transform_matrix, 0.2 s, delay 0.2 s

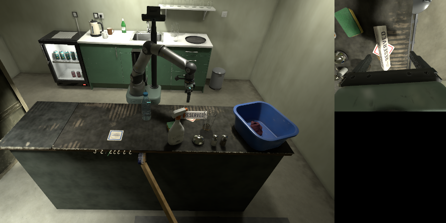R 391 430 163, 0 0 -100, -100 -5 0, 110. Base. Camera 1513 275 934, -77 1 -64, -2 100 4
matrix: 0.049 -0.999 0.000 0.391 -0.999 -0.049 0.001 0.430 -0.001 0.000 -1.000 0.163; gripper: 0.110
base: 0.000 0.000 0.000

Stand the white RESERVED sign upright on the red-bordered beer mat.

done
